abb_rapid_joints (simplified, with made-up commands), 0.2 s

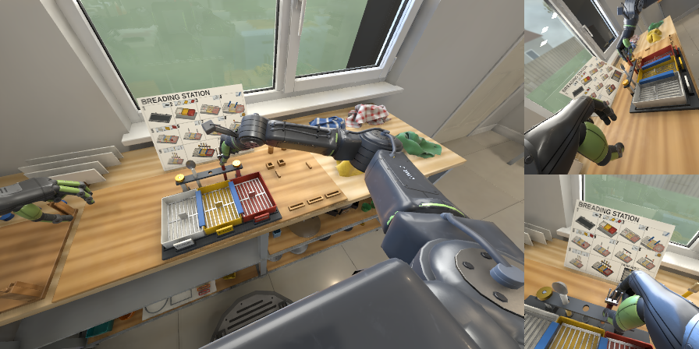R joints 74 36 -76 103 47 -65 84, 556 -49 957, 5 41 -91, 100 -9 2, 1, tips 15 35 124, 16 57 125, 7 45 63, -10 43 56, -22 42 51. L joints 65 79 -65 95 123 -54 -52, 481 338 980, 14 -20 -97, -56 79 -25, 41, tips 15 -19 124, 24 -75 125, 6 -75 125, -10 -40 66, -21 -39 59. Torso joints 408. Base. Camera 96 -26 1375, 62 -23 -75, -35 -94 0
T_ROB_R: MoveAbsJ [74.0,36.1,-76.4,103.4,47.1,-64.5,83.8], v10, fine, tool0;
T_ROB_R: g_MoveTo 1.0;
T_ROB_R: Set_thumb [14.9,35.0,123.8];
T_ROB_R: Set_index [16.0,57.0,125.0];
T_ROB_R: Set_middle [6.8,45.1,62.9];
T_ROB_R: Set_ring [-10.5,43.0,56.1];
T_ROB_R: Set_little [-22.1,42.0,50.8];
T_ROB_L: MoveAbsJ [65.2,78.6,-64.9,95.2,123.0,-53.6,-51.8], v10, fine, tool0;
T_ROB_L: g_MoveTo 41.2;
T_ROB_L: Set_thumb [15.1,-18.8,123.9];
T_ROB_L: Set_index [24.1,-74.9,125.3];
T_ROB_L: Set_middle [6.1,-75.0,125.1];
T_ROB_L: Set_ring [-9.8,-40.0,66.1];
T_ROB_L: Set_little [-21.5,-39.4,59.2];
Set_torso [408.3];
Set_base [0.0,0.0,0.0];

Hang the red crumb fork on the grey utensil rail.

T_ROB_R: MoveAbsJ [73.2,36.2,-76.6,103.4,46.4,-64.1,84.0], v40, fine, tool0;
T_ROB_R: g_MoveTo 0.0;
T_ROB_R: Set_thumb [15.3,42.2,121.7];
T_ROB_R: Set_index [17.0,49.3,122.3];
T_ROB_R: Set_middle [6.8,45.1,62.8];
T_ROB_R: Set_ring [-10.7,43.3,56.0];
T_ROB_R: Set_little [-21.7,42.1,50.7];
T_ROB_L: g_MoveTo 41.3;
T_ROB_L: Set_thumb [15.2,-18.6,123.9];
T_ROB_L: Set_ring [-9.8,-40.0,65.5];
T_ROB_L: Set_little [-20.8,-39.4,58.7];
